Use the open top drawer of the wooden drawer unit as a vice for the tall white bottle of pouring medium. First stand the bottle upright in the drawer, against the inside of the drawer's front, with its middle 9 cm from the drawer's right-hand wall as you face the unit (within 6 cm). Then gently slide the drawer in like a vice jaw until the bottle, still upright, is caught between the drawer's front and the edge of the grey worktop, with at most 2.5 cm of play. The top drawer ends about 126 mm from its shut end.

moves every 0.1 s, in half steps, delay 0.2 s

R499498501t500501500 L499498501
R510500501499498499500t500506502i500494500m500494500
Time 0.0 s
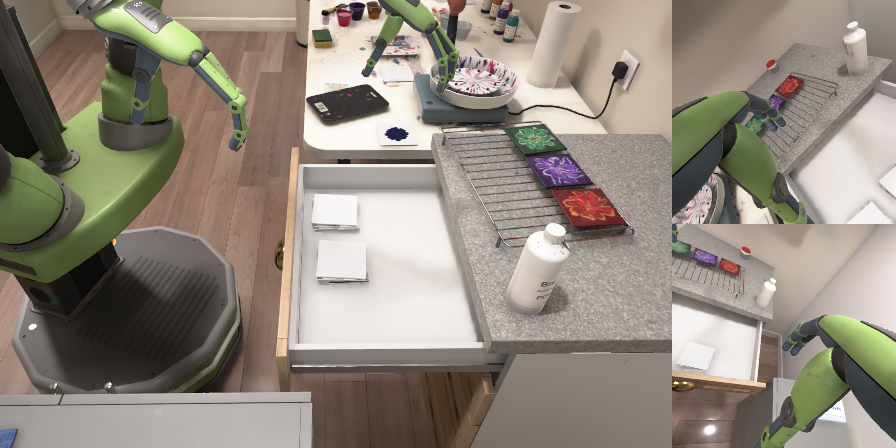C544 R453584380500600500595500470118t515472641i523610644m506610644e333535386 L530606457500600500405500530118t515527641i523390644m506390644e423540513

R528504503494494497500t500509502i500488500m500488500
R555510505490490496500t500509501
R581516505487486493500i500495500m500495500
R600518505485482490500t500503501i500499500
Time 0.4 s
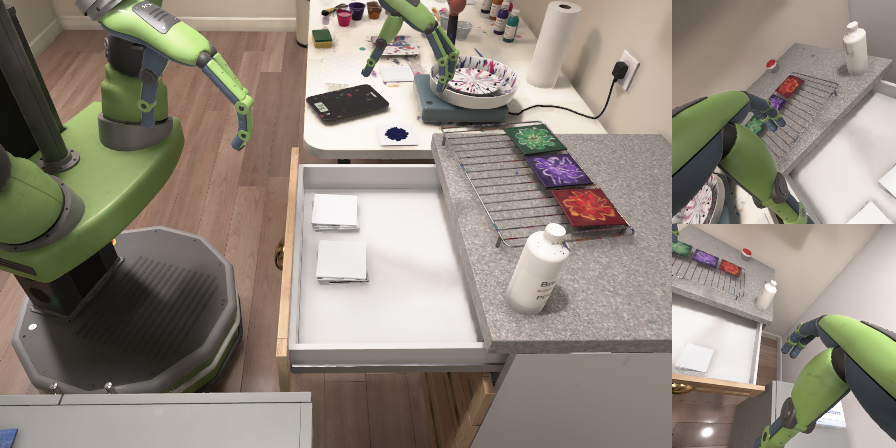C544 R457585380501600498596499472107t515480643i523601644m506602644e335535386 L530606457500600500405500530118t515527641i523390644m506390644e423540512

R610522504482480490500t500501500i500499500m500499500
R615522505480478489500
R616522504480480489500
R616522504482480487500
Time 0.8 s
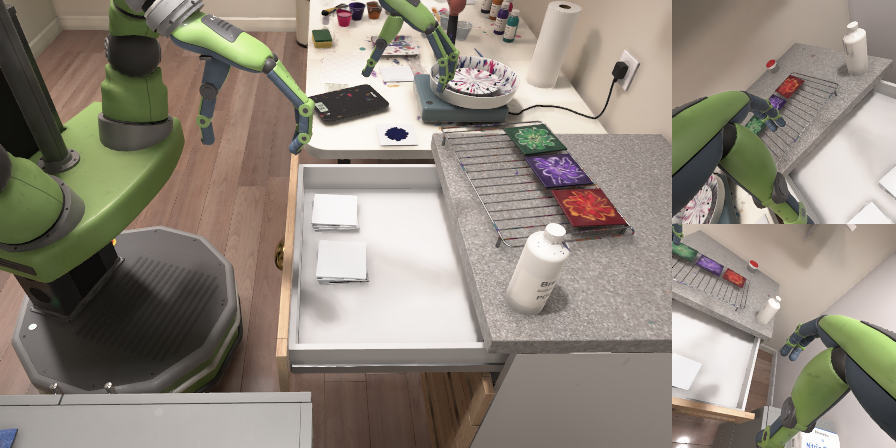C544 R476589380507599488598492484100t515484643i523598644m506599644e349535384 L530606457500600500405500530118t515527641i523390644m506390644e423540512

R616522504482480487500
R616522504480478489500
R616522504480478489500
R616524504480478489500
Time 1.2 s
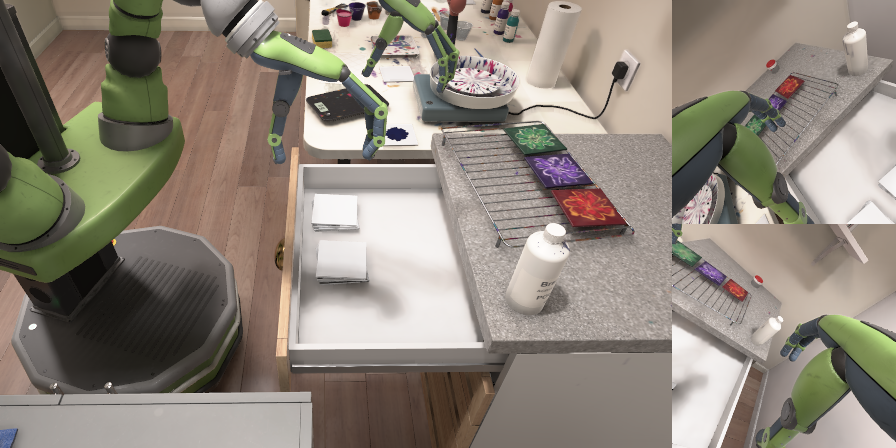C544 R498593380516596478599484498099t515484643i523598644m506598644e367538382 L530606457500600500405500530118t515527641i523390644m506390644e423540513

R613524504482480487500
R613522504482480487500
R615522502480478489500
R615524502480478489500
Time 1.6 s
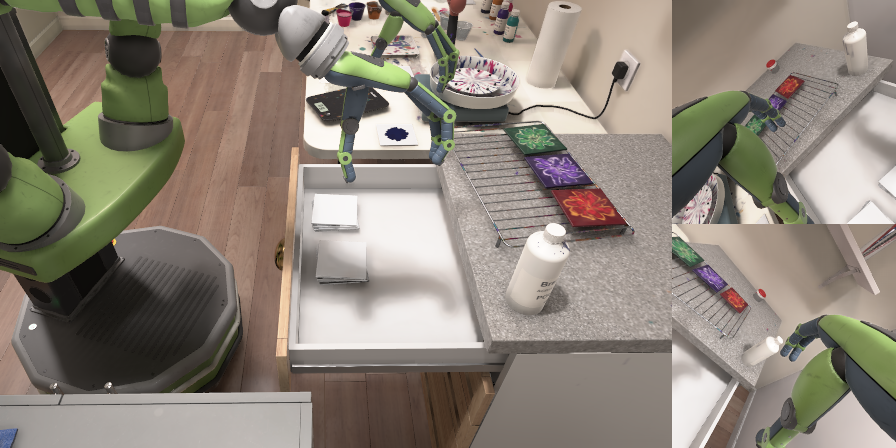C544 R521597380525592470597478514099t515484643i523598644m506598644e385544382 L530606457500600500405500530118t515527641i523390644m506390644e423540513

R615524502480478489500
R615524502482480487500
R615522502482480487500
R612522499483480489500
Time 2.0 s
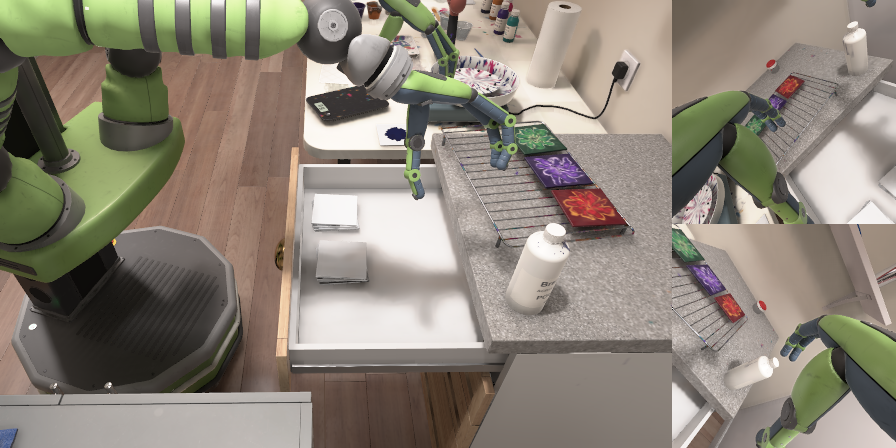C544 R543602380535586463592475530099t515484643i523598644m506598644e403555383 L530606457500600500405500530118t515527641i523390644m506390644e423540513

R606520502482480490500
R591518501485482490500
R568514500489488491500
R540508497493492493500
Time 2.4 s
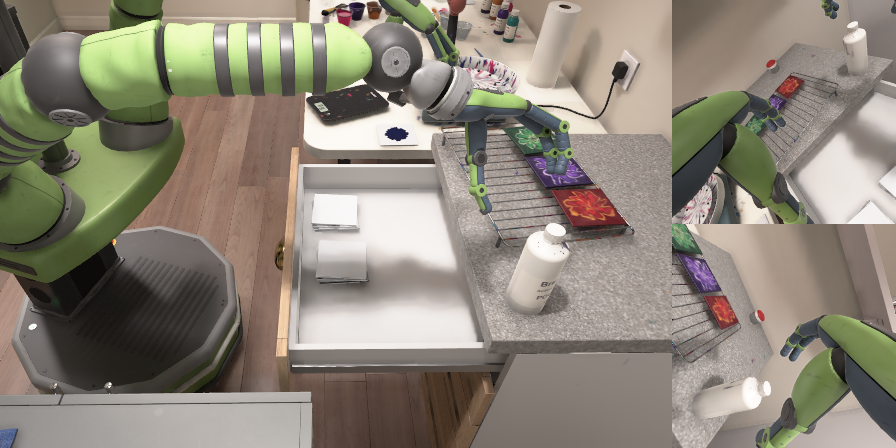C544 R564606380545579459586474544099t515484643i523598644m506598644e421572385 L530606457500600500405500530118t515527641i523390644m506390644e423540513

R517502500
hold
hold
hold
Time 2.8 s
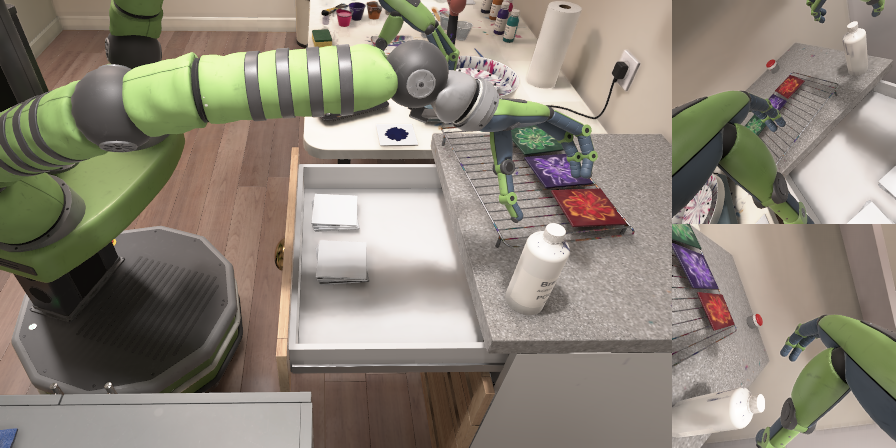C544 R572607380550576458582473550099t515484643i523598644m506598644e430583388 L530606457500600500405500530118t515527641i523390644m506390644e423540513

hold
hold
R494496503
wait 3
R497500500t500500501
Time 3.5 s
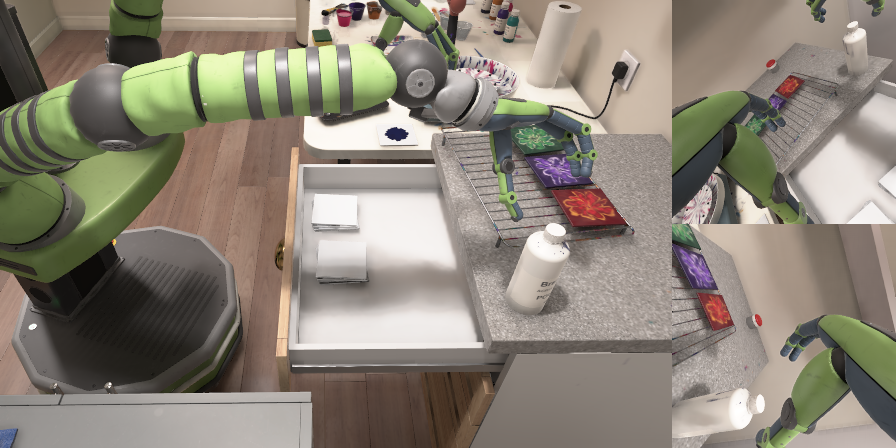C544 R572607380550576458582473550099t515484643i523598644m506598644e429583388 L530606457500600500405500530118t515527641i523390644m506390644e423540513

R499512496t499503503i500495500m500495500
R501528490499500501500t500505500
R504548484t500506499i500495500m500495500
R506558483t500504498i500495500m500495500
R506562480i500495500m500495500
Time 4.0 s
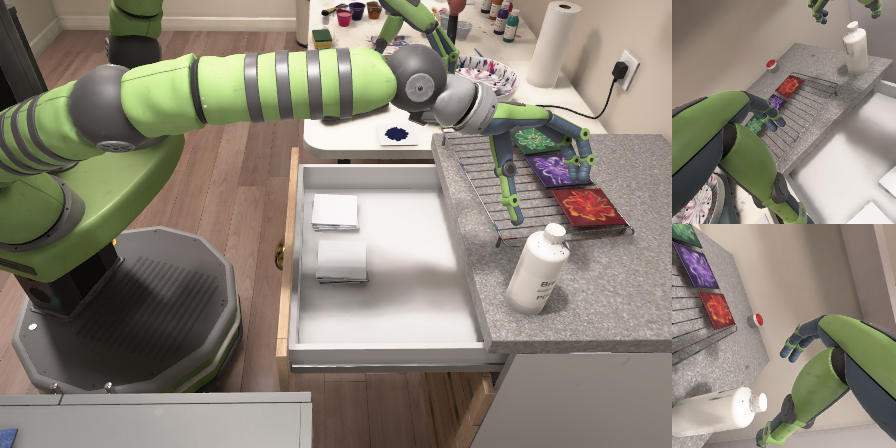C544 R572609379550576458583473550093t515486645i523594644m506595644e429583387 L530606457500600500405500530118t515527641i523390644m506390644e423540513

R506562480i500495500m500495500
R506562480t500505499i500495500m500495500
R504560482t500504500i500495500m500495500
R503550486500500500500t500504501i500495500m500495500
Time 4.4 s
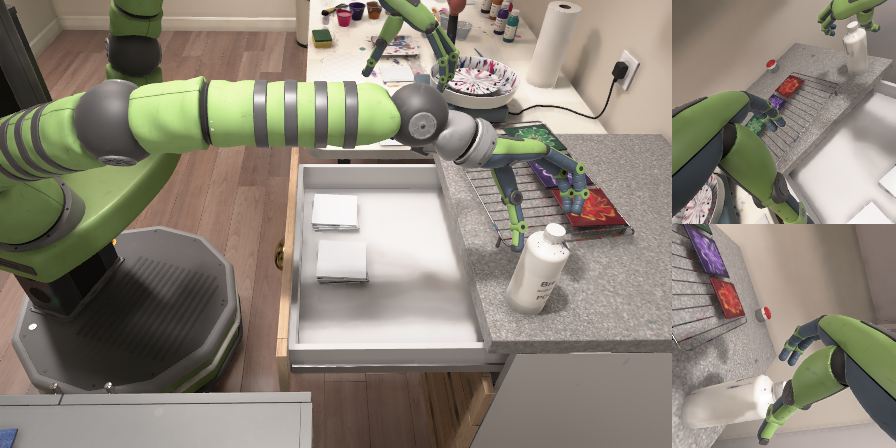C544 R574621376550576458583474550085t515489643i523588644m506589644e430587385 L530606457500600500405500530118t515527641i523390644m506390644e423540513

R500538489t500504501i500495500m500495500
R500522494t500505501i500495500m500495500
Ri500495500m500495500
R497500500t500504501i500495500m500501500
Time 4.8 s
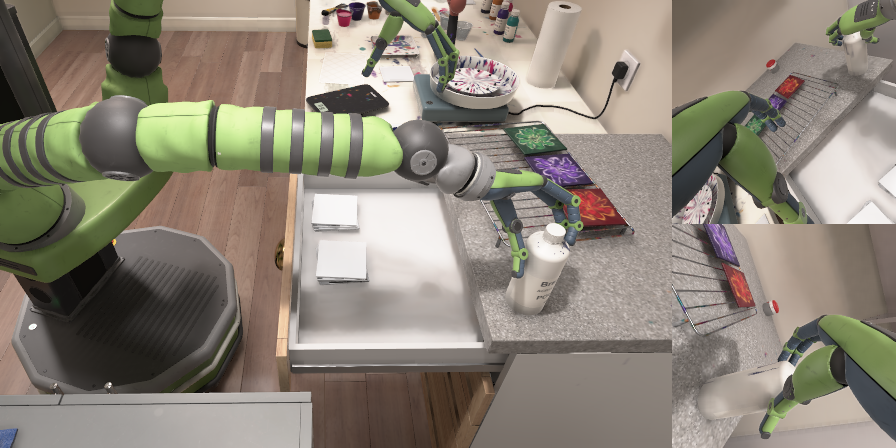C544 R575631373550576458583474550074t515494644i523582644m506583644e432591383 L530606457500600500405500530118t515527641i523390644m506390644e423540513

Rt500501500i500499500m500499500
Rt500508502i500495499m500497499
Rt500516503i499490498m500493498
Rt500522504i499486497m500492498
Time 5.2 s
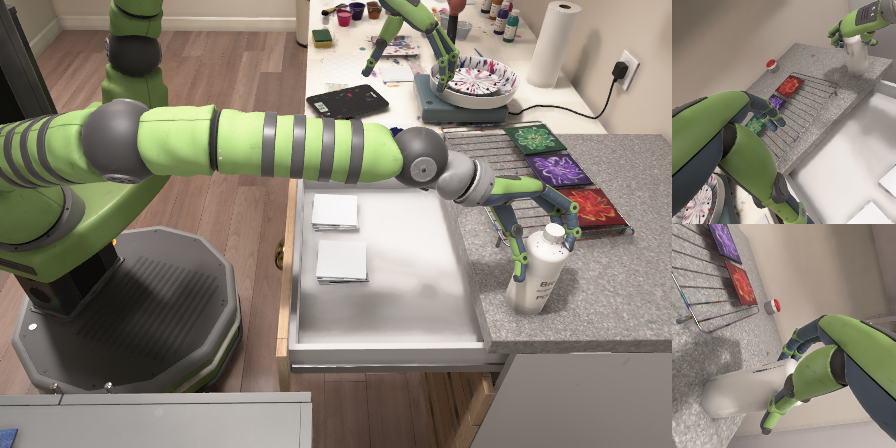C544 R575632372550576458583474550068t515497645i523579644m506581644e432592382 L530606457500600500405500530118t515527641i523390644m506390644e423540513

Rt500519503i499486497m500492498
Rt501519502i499483497m500489498
Rt501517502
hold
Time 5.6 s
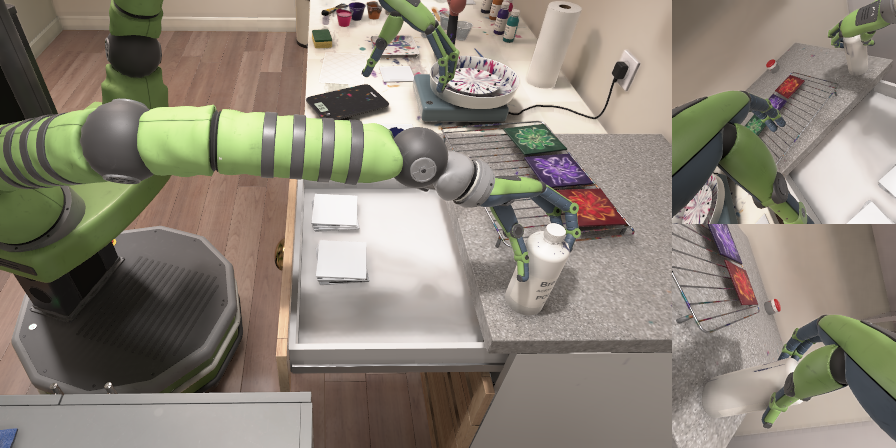C544 R575632372550576458583474550060t515504647i523578644m506580644e432592382 L530606457500600500405500530118t515527641i523390644m506390644e423540513

R499494501
R497478500500498500500
R493460501500496500500
R476444504500494500500
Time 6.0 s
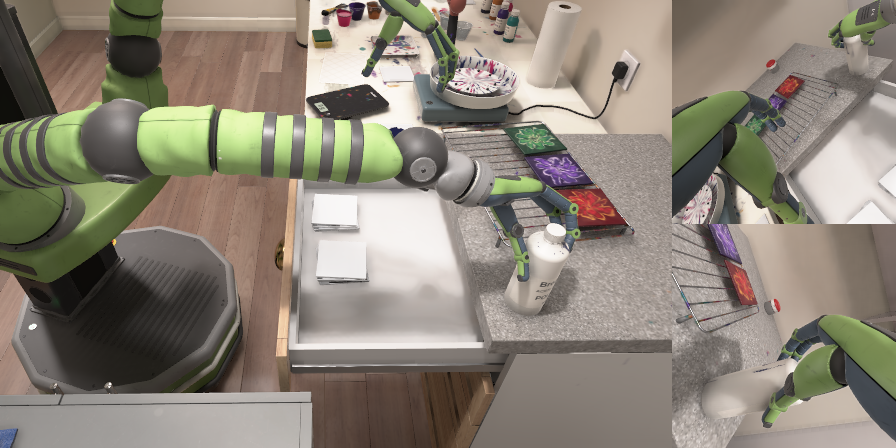C544 R575632372550576458583474550059t515504647i524577644m506579644e432592382 L530606457500600500405500530118t515527641i523390644m506390644e423540513

R455440508500492500500
R428456512500492500500e435422451
R407478514500490500500e417410447
R391496518500488500500
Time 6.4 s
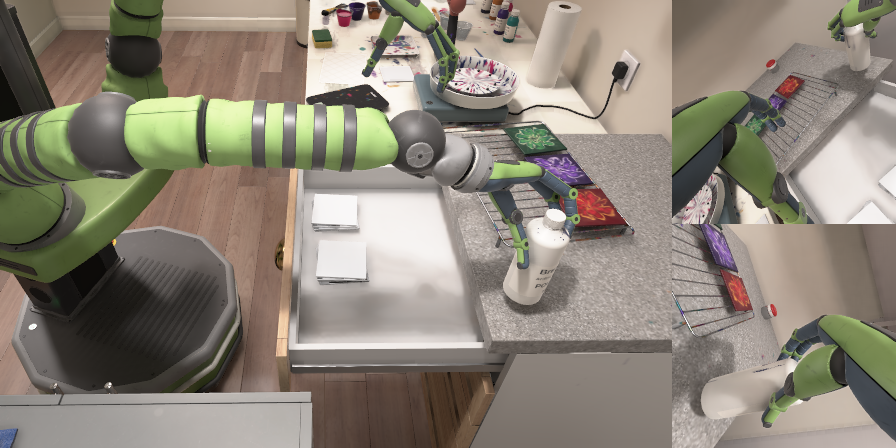C544 R572624373551576460581474553059t515504647i524577644m506579644e428586380 L530606457500600500405500530118t515527641i523390644m506390644e423540513

R381506519501488501500
R380514520503488500500
R380524520501488501500
R382534520501488501500
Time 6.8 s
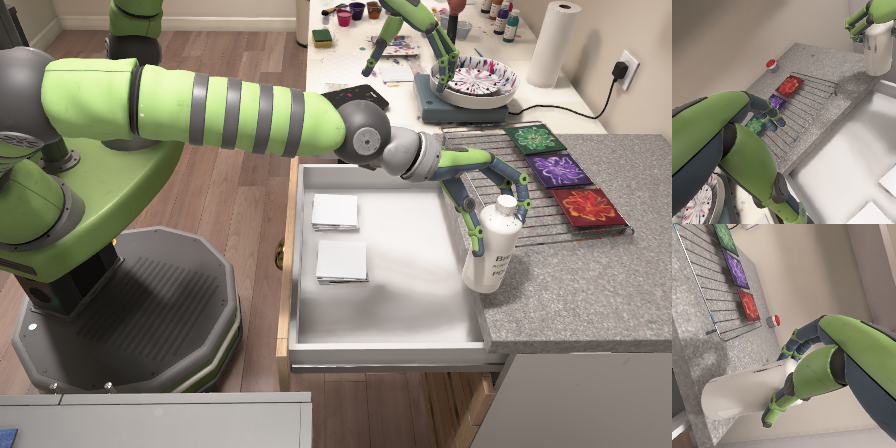C544 R554622376554576463577474558059t515504647i524577644m506579644e411568372 L530606457500600500405500530118t515527641i523390644m506390644e423540513

R385542520501486501500
R387548522501486501500
R387550519500488500500
R388550520500488500500
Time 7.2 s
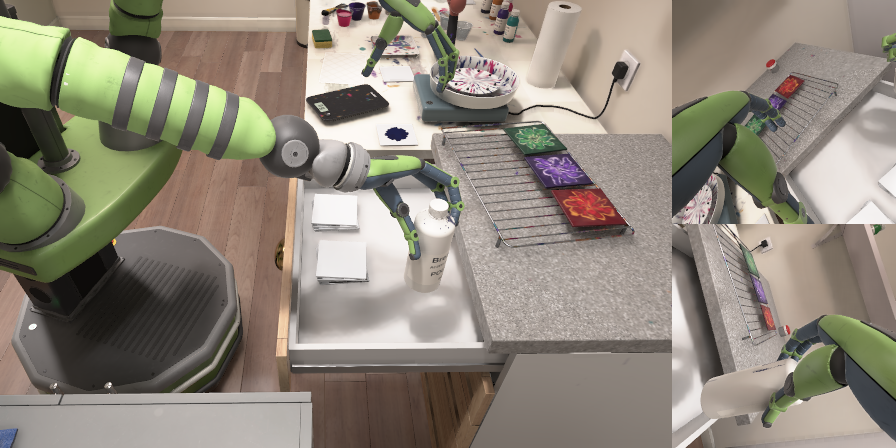C544 R532628379557576468572473564059t515504647i524577644m506579644e395555371 L530606457500600500405500530118t515527641i523390644m506390644e423540513

R390550519500488500500t501516502i498485497m500491498
R395554516500488503500
R404556516500488503500
R422556512501490501500
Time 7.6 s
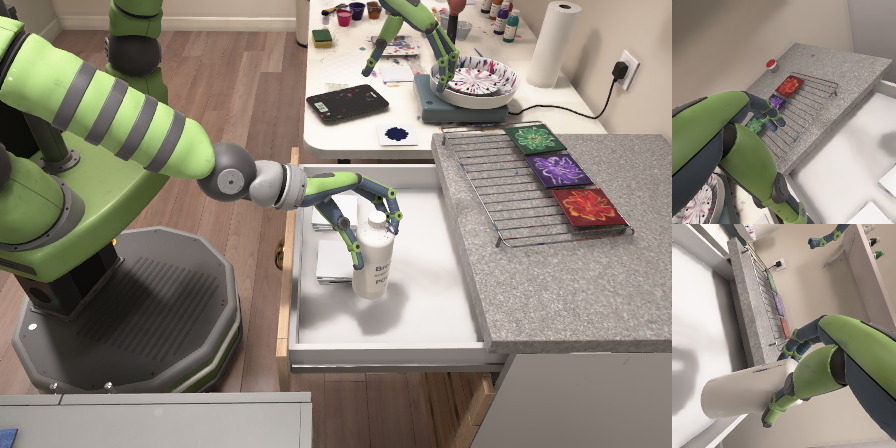C544 R512638383560575472567473570059t515504647i524577644m506579644e384548373 L530606457500600500405500530118t515527641i523390644m506390644e423540513

R442556510
R462556507
R473558504
R482554504
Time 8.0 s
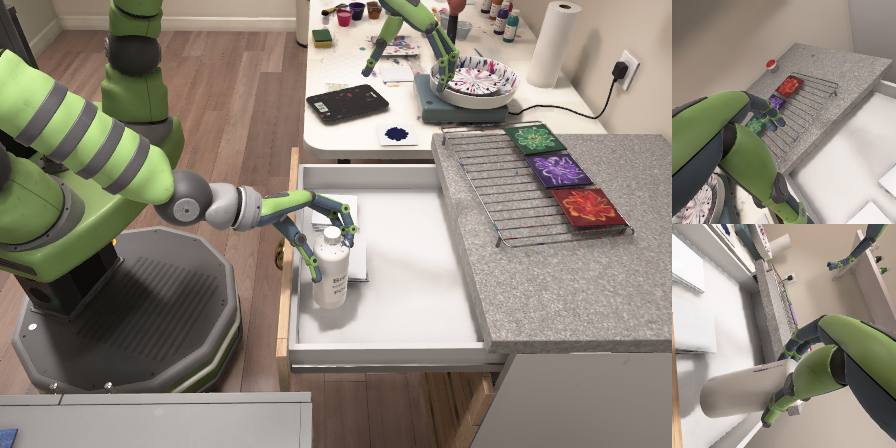C544 R497649385561576477562473573059t516503647i523577644m506578644e379547371 L530606457500600500405500530118t515527641i523390644m506390644e423540513

R486548500
R492530500
R496514501
hold
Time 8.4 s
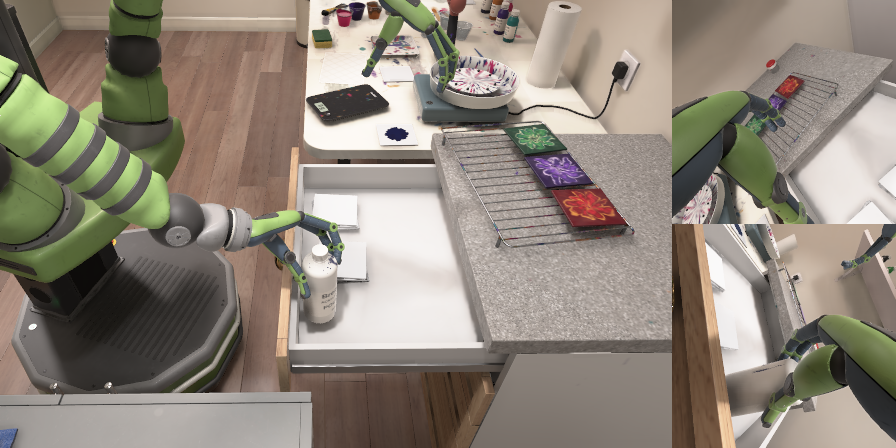C544 R493659385561576477562473573059t516503647i523577644m506578644e384549370 L530606457500600500405500530118t515527641i523390644m506390644e423540513

Rt500515501m500492498
hold
hold
hold
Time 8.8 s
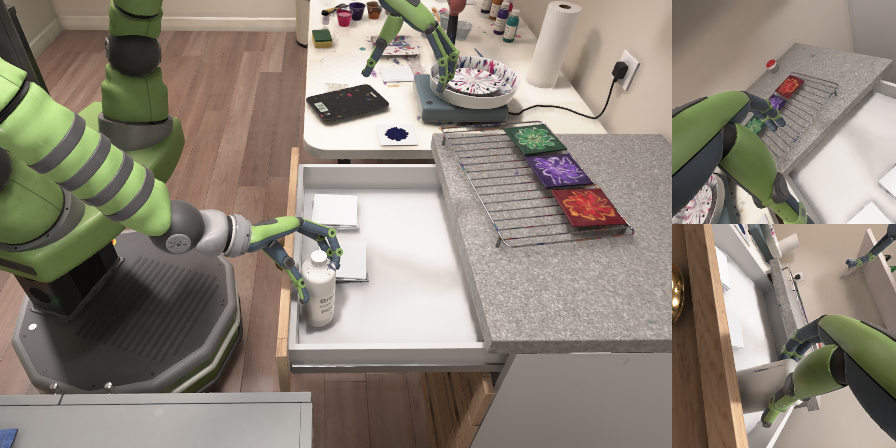C544 R492661385561576477562473573059t516503647i523577644m506578644e385550370 L530606457500600500405500530118t515527641i523390644m506390644e423540513

hold
hold
R500496500
hold
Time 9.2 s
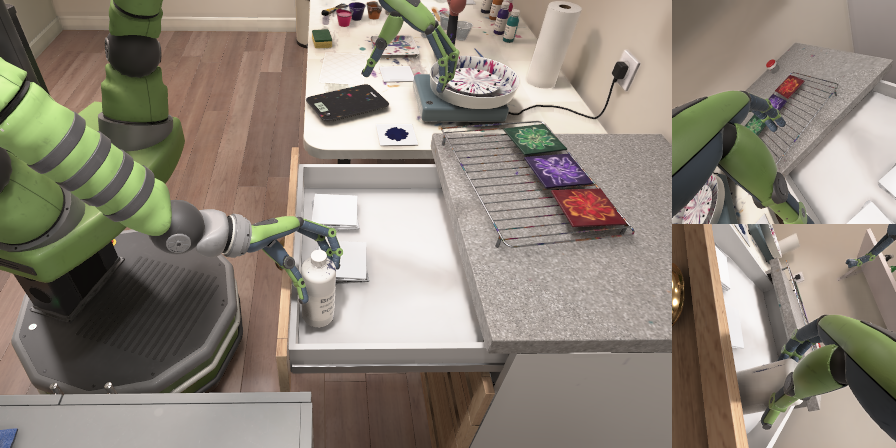C544 R492661385561576477562473573061t515502646i523577644m506578644e385550370 L530606457500600500405500530118t515527641i523390644m506390644e423540513

hold
hold
R497498503
R497502503
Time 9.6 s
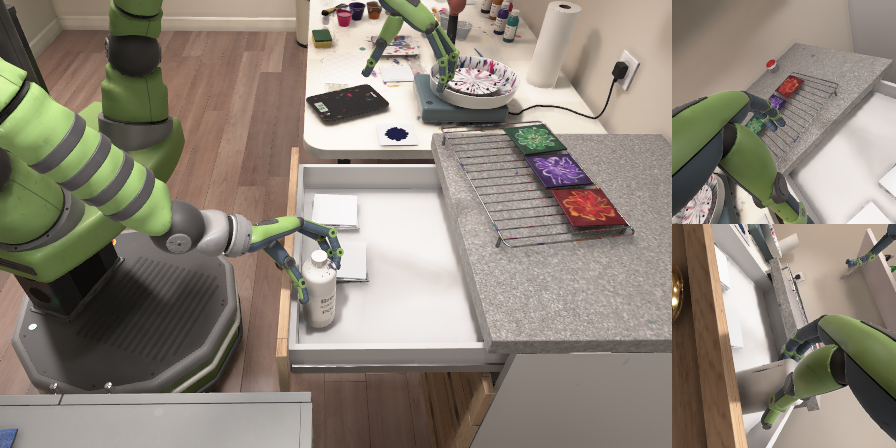C544 R493661385561576477562473573061t515502646i523577644m506578644e385550370 L530606457500600500405500530118t515527641i523390644m506390644e423540513

R499508501
R499510501
R499510501
R499510501
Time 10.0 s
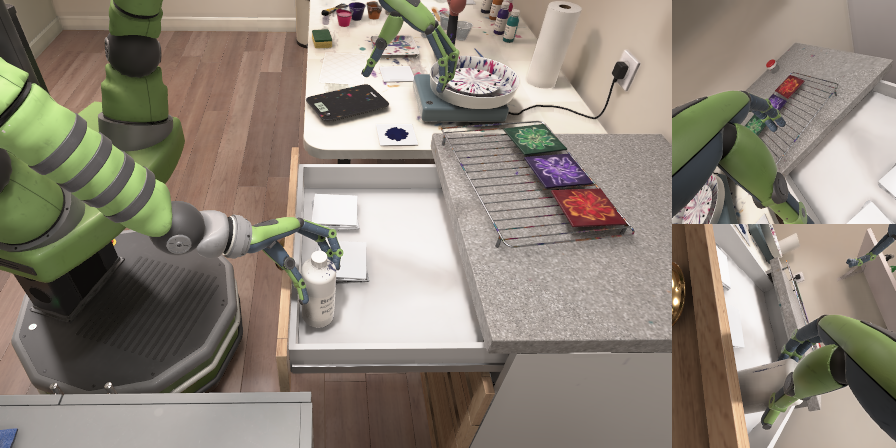C544 R493662385561576477562473573061t515502646i523577644m506578644e386551370 L530606457500600500405500530118t515527641i523390644m506390644e423540513

R499510501
R499510501
R499510501
R499496501
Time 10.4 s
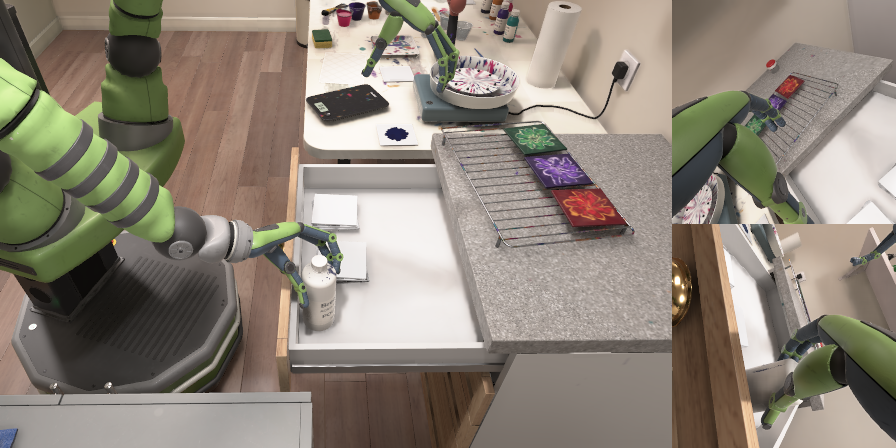C544 R493665385561576477562473573061t515502646i523577644m506578644e388552369 L530606457500600500405500530118t515527641i523390644m506390644e423540513

hold
hold
hold
hold
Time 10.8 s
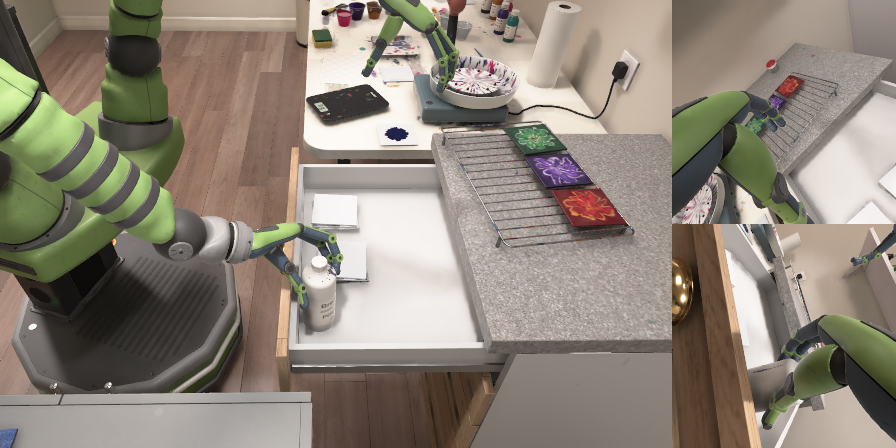C544 R493665385561576477562473573061t515502646i523577644m506579644e388552369 L530606457500600500405500530118t515527641i523390644m506390644e423540513

hold
R496498501t500512502i499490498m500494499
R493498501t500504501i500496500m500498500
R494496500t500499500i500501500m500501500
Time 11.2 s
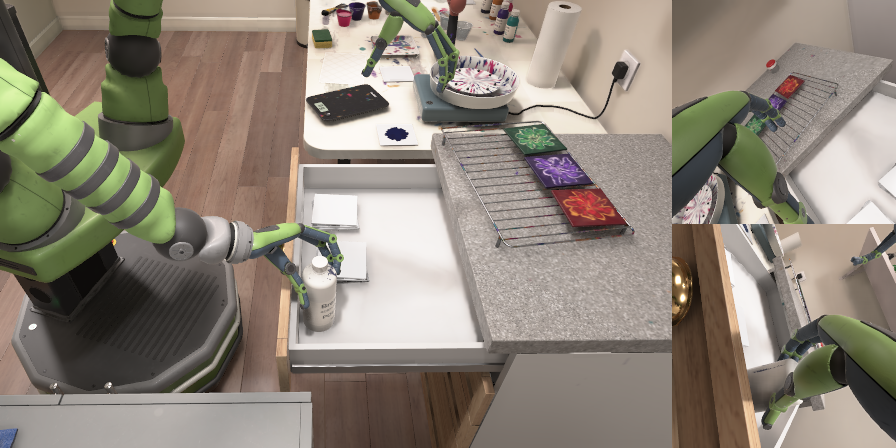C544 R493665385561576477562473573061t515502646i523577644m506579644e388552369 L530606457500600500405500530118t515527641i523390644m506390644e423540513

R496492501t500499500i500501500m500501500
R499474507503504503500t500499500i500502500m500502500
R500452517508510506500t500499500i500502500m500502500
R494422525514516511500t500495498i500507499m500507499
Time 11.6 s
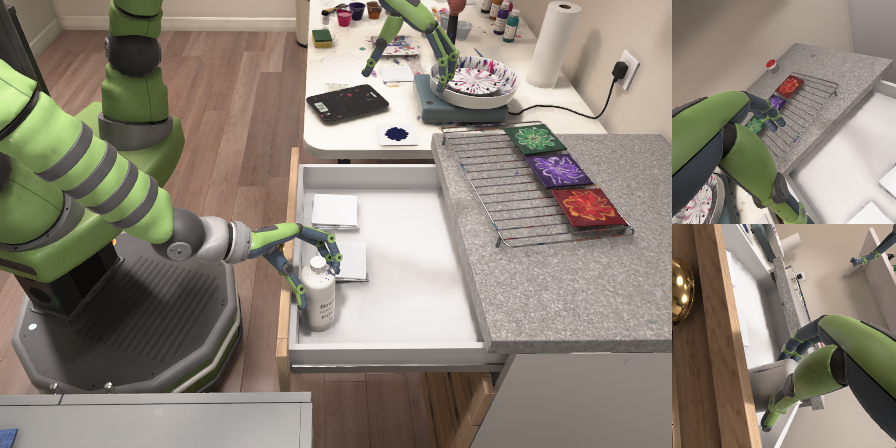C544 R492665385561576477562473573065t515499646i524579645m506580645e388552369 L530606457500600500405500530118t515527641i523390644m506390644e423540513

R481412530521520516500t500488497i499513499m500512499
R446436517524524519500t500485499i499516499m500515499
R411476501525526520500t500484498i500515500m500513499
R387512485525528520500t501499501i500509500
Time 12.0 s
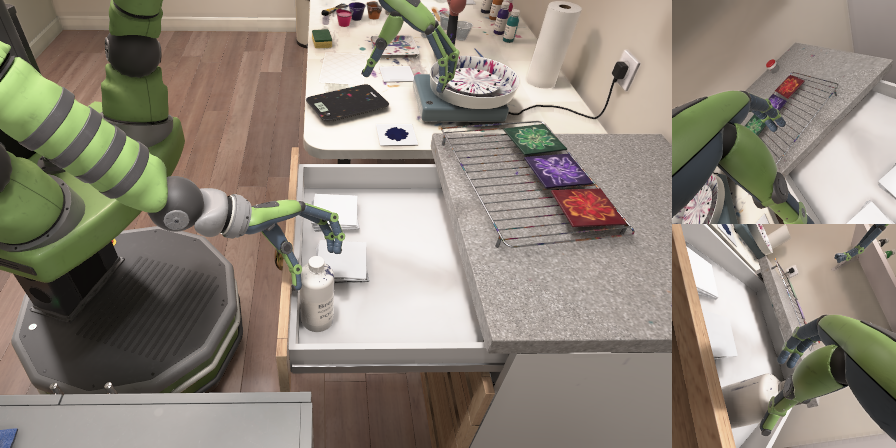C544 R491653389554581478570471565078t515494644i523586644m506588644e379546373 L530606457500600500405500530118t515527641i523390644m506390644e423540513

R383528478525528520500t500496499
R384536477525528520500
R391542478525526520500
R412552482523524517500t500499498
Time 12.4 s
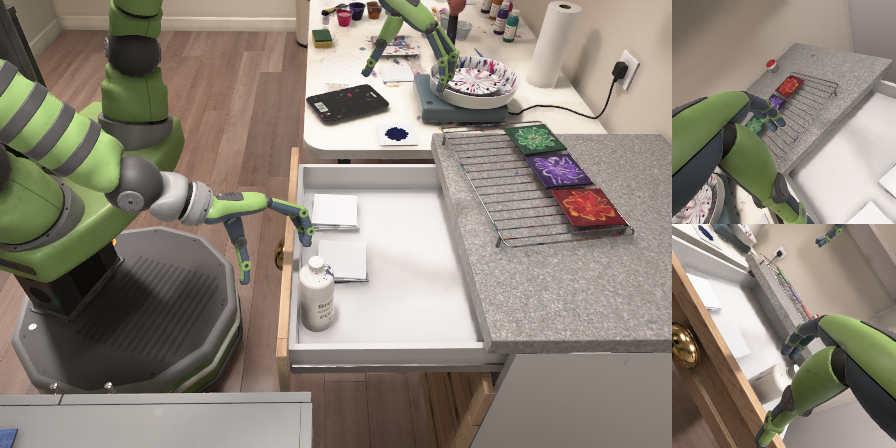C544 R472653388540590484583472547101t515484645i523600644m506600643e365540375 L530606457500600500405500530118t515527641i523390644m506390644e423540513

R439564487520522514500
R470574493517520514500
R490578496517518514500
R503570497514514511500
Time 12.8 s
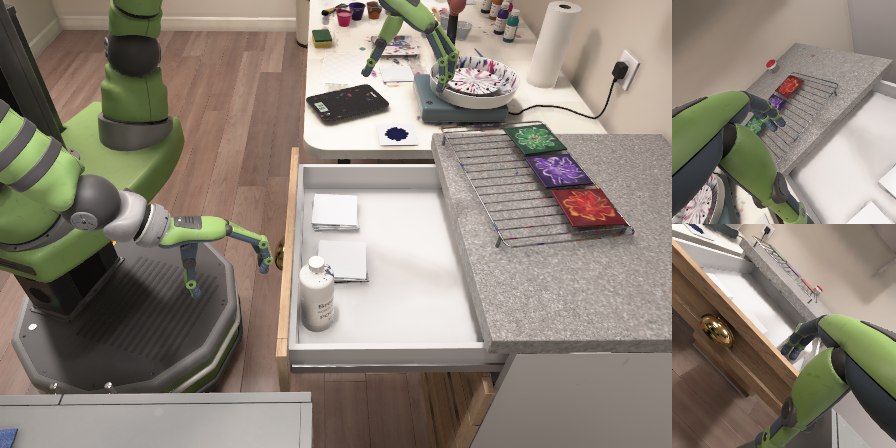C544 R455663385528596493592475529104t515482643i523601644m506600643e359540373 L530606457500600500405500530118t515527641i523390644m506390644e423540512

R504556499511512509500
R503532500
R501512501
R500500500500500500500
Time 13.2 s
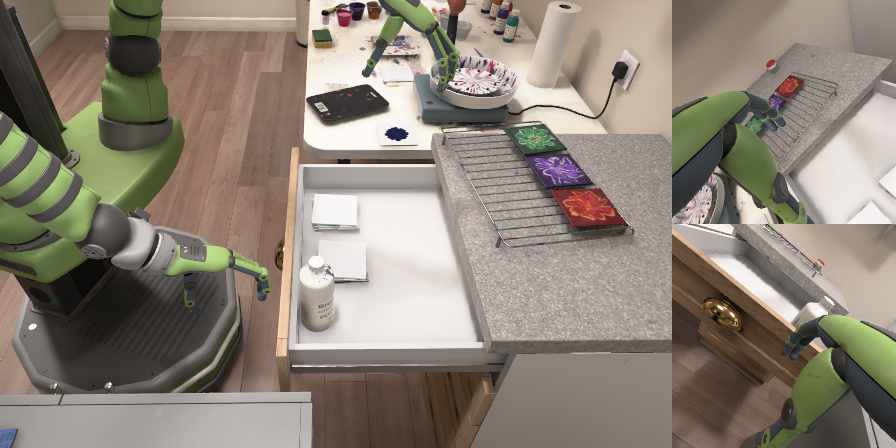C544 R453676384520598500597480517104t515482642i523601644m506600643e371545368 L530606457500600500405500530118t515527641i523390644m506390644e423540512

hold
hold
R510498501
R520498503
R528498503
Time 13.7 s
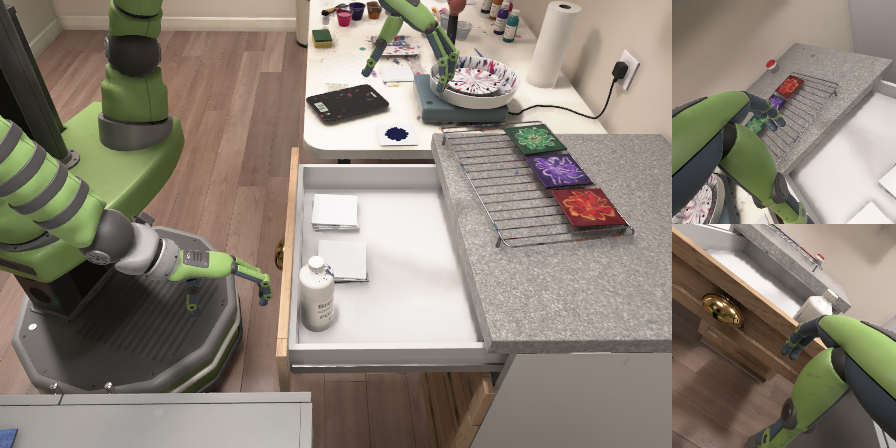C544 R454678384519598501597481516104t515482642i523601644m506600643e372546368 L530606457500600500405500530118t515527641i523390644m506390644e423540513

R533498502
R544498502
R555498502
R569498502m499507500
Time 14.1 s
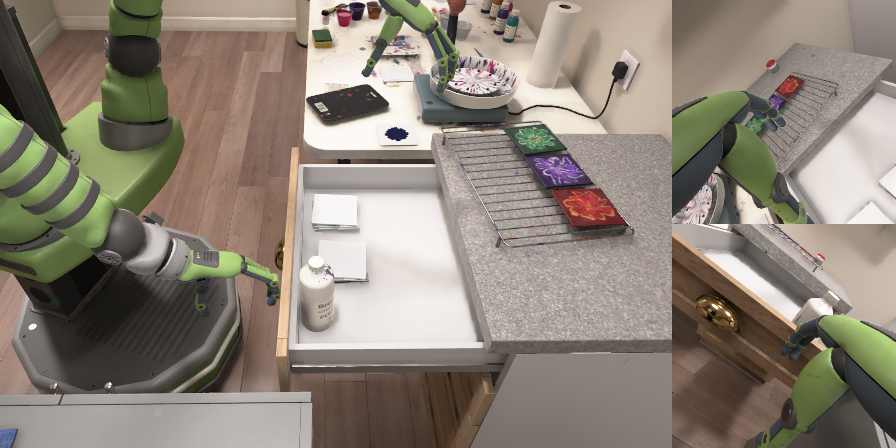C544 R458678384519598501597481516102t515482642i523601644m507597643e375547368 L530606457500600500405500530118t515527641i523390644m506390644e423540513

R575498502m499508500
R576498503m499508500
R578498502m499508500
R578498502m499508500
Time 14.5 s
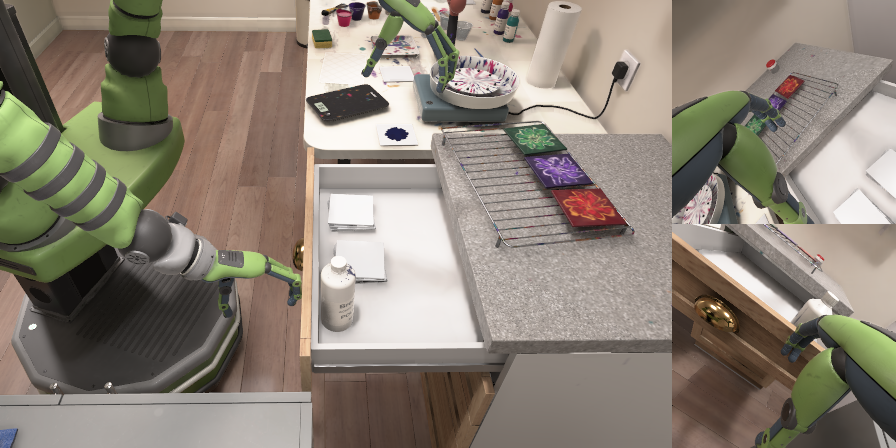C544 R469678384519598501597481516102t515482642i523601644m507596644e382550368 L530606457500600500405500530118t515527641i523390644m506390644e423540512

R578498502
R576496503
R576496503m499506499
R578496502m499506499
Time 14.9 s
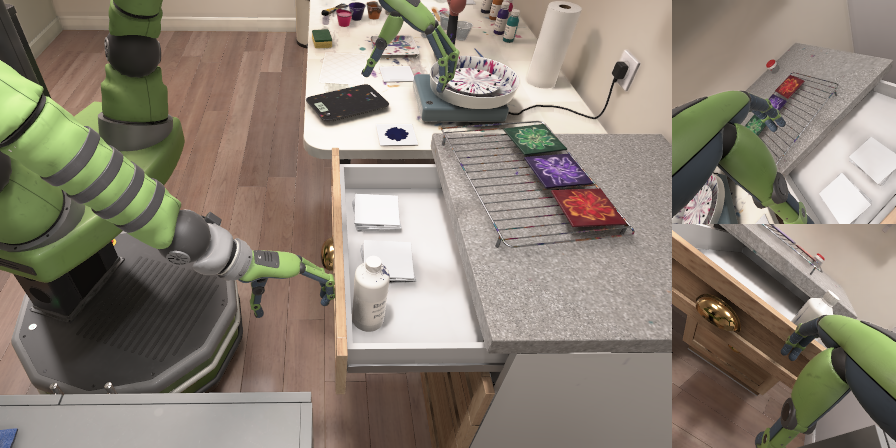C544 R483679385519598501597481516103t515482642i523601644m506600644e390554369 L530606457500600500405500530118t515527641i523390644m506390644e423540513

R578496502
R578496502
R575496502
R566496502m499506499
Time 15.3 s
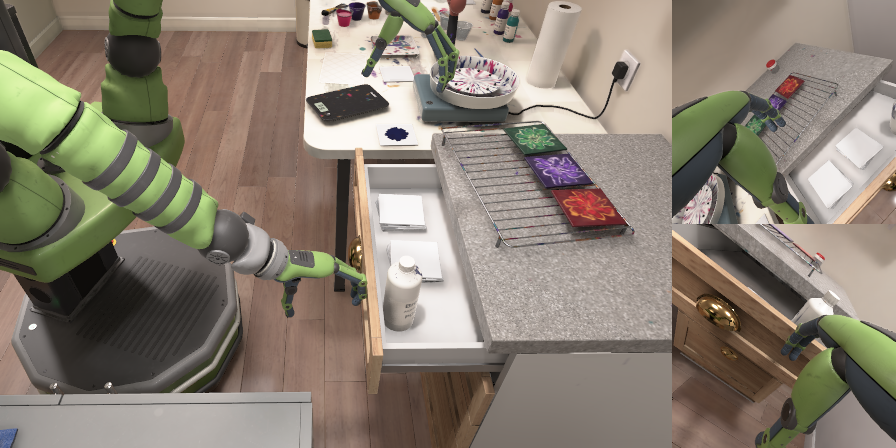C544 R497679385519598501597481516104t515482642i523601644m506600644e398558370 L530606457500600500405500530118t515527641i523390644m506390644e423540513

R555496502
R541496502
R533496502
R525496500
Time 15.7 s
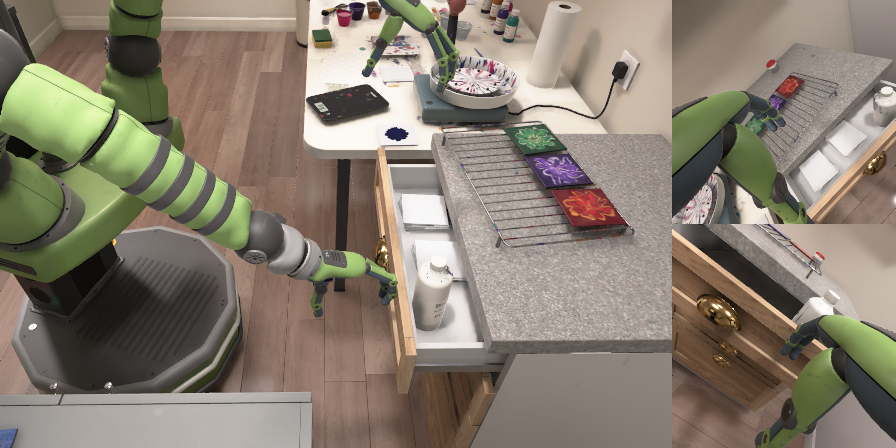C544 R509679385519598501597482516104t515482642i523601644m506602644e405563371 L530606457500600500405500530118t515527641i523390644m506390644e423540513

R520496500m500504499
R514496500
Rm500504500
hold
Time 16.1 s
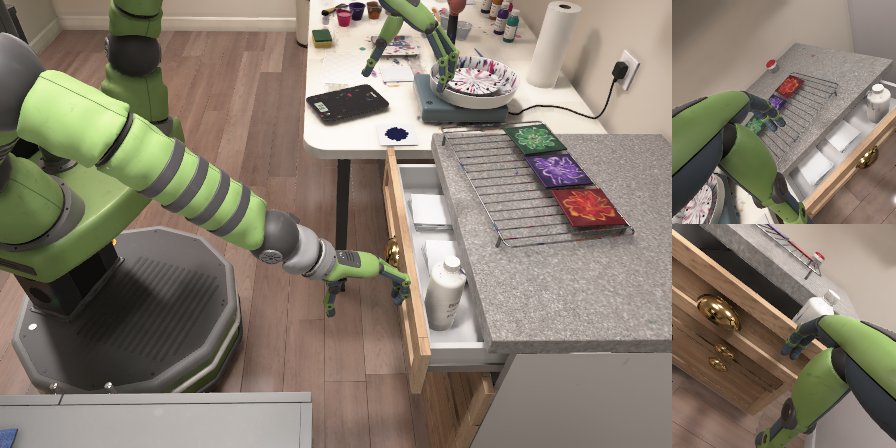C544 R514679386519598501597481516104t515482642i523601644m506602644e408566371 L530606457500600500405500530118t515527641i523390644m506390644e423540513

hold
R483492500m500504500
R460486500
R435468500m500501500
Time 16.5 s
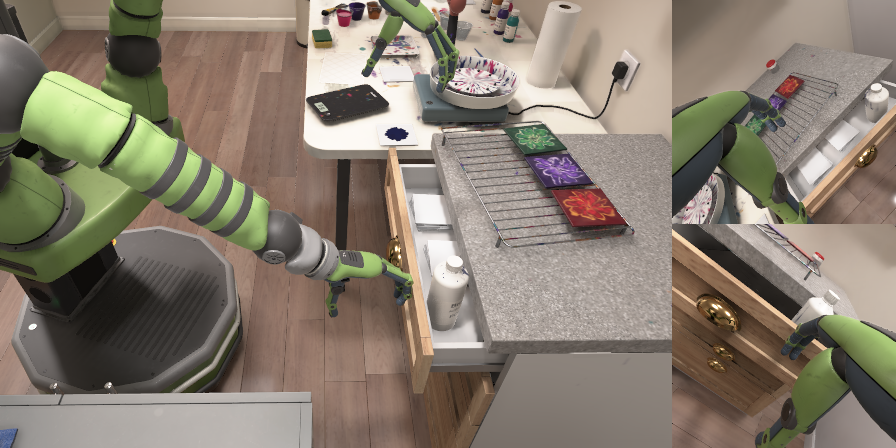C544 R514679386519598501597481516104t515482642i523601644m506601644e408566371 L530606457500600500405500530118t515527641i523390644m506390644e423540513

R419452498m500497500
R418432499m500496500
R424426499
R442434501
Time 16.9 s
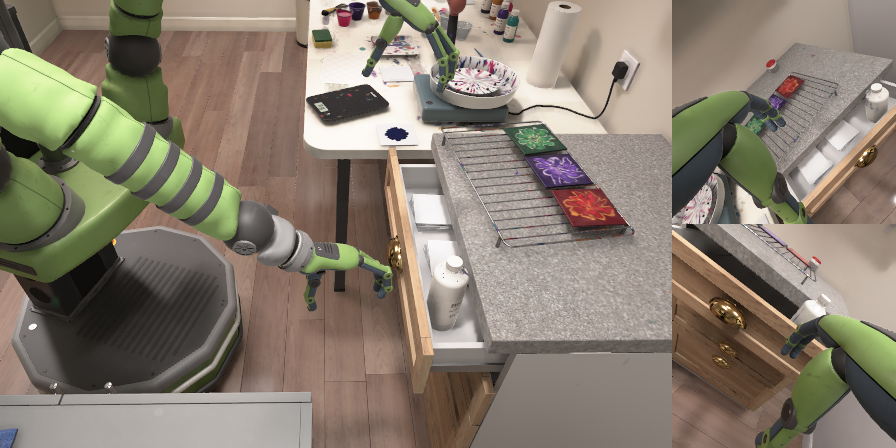C544 R503672385520598501597481516105t515482642i523601644m506603644e400559371 L530606457500600500405500530118t515527641i523390644m506390644e423540513

R458450500
R476472501
hold
hold
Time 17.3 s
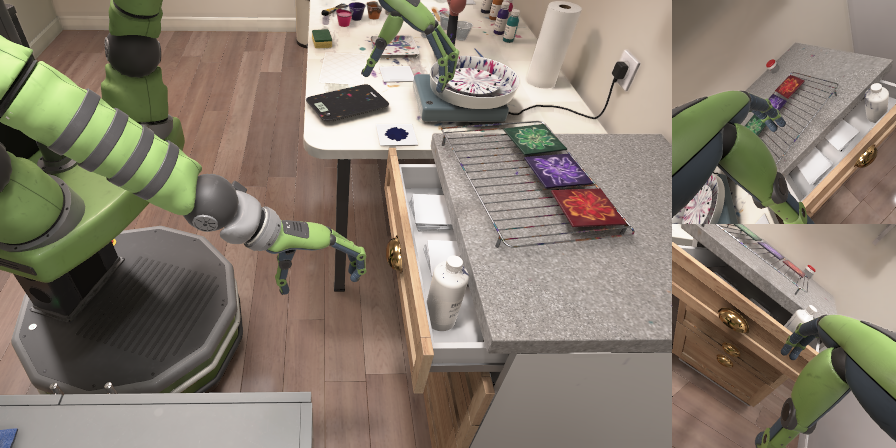C544 R493661385519598501597481516104t515482642i523601644m506601644e387550371 L530606457500600500405500530118t515527641i523390644m506390644e423540513

hold
hold
hold
hold
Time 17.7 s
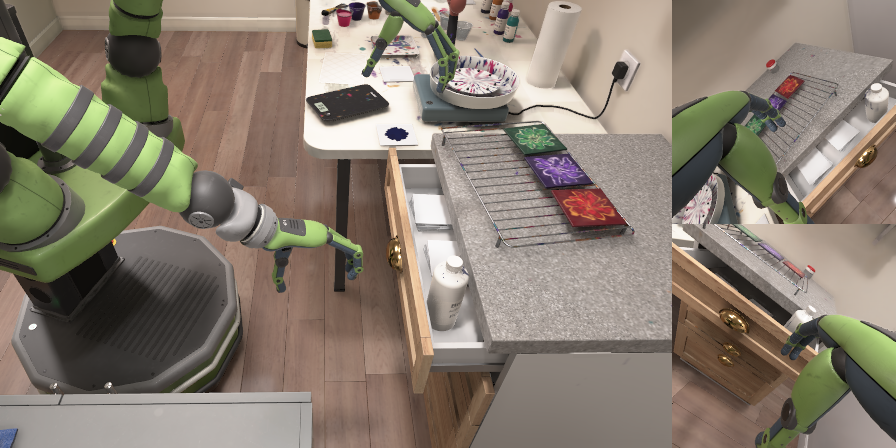C544 R492661385519598501597481516104t515482642i523601644m506601644e385549371 L530606457500600500405500530118t515527641i523390644m506390644e423540513

hold
hold
hold
hold
